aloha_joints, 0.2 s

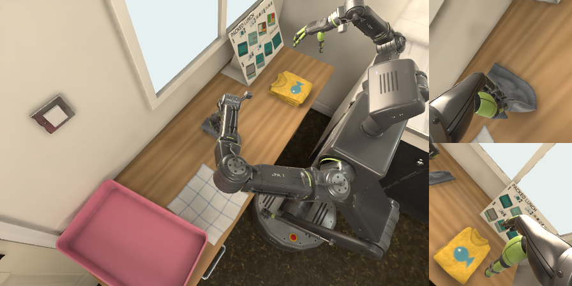R joints 109 84 -70 118 -83 89 -159, 379 -351 267, 0 -1 -100, 96 27 0, 96, tips 15 -12 123, 21 106 124, 4 106 125, -13 107 122, -28 104 102. L joints 110 38 -110 101 91 -69 47, 483 139 95, -33 10 -94, -91 24 34, 0, tips 13 -33 125, 21 -48 125, 2 -47 125, -12 -47 122, -28 -49 109. Torso joints 296. Base. Camera 175 624 980, 30 -39 -87, -80 -60 -1
[1.925, 0.656, -1.917, 1.755, 1.596, -1.203, 0.826, 0.00, 0.013, -0.033, 0.125, 0.021, -0.048, 0.125, 0.002, -0.047, 0.125, -0.012, -0.047, 0.122, -0.028, -0.049, 0.109, 1.903, 1.471, -1.217, 2.052, -1.441, 1.550, -2.784, 1.00, 0.015, -0.012, 0.123, 0.021, 0.106, 0.124, 0.004, 0.106, 0.125, -0.013, 0.107, 0.122, -0.028, 0.104, 0.102, 0.296, 0.000, 0.000, 0.000]

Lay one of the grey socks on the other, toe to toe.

[1.855, 0.523, -1.923, 1.546, 1.653, -1.254, 0.838, 0.00, 0.020, -0.073, 0.105, 0.019, -0.029, 0.115, 0.005, -0.037, 0.119, -0.012, -0.047, 0.122, -0.028, -0.049, 0.109, 1.903, 1.471, -1.216, 2.051, -1.440, 1.550, -2.784, 1.00, 0.015, -0.012, 0.123, 0.021, 0.106, 0.124, 0.004, 0.106, 0.125, -0.013, 0.107, 0.122, -0.028, 0.104, 0.102, 0.296, 0.000, 0.000, 0.000]
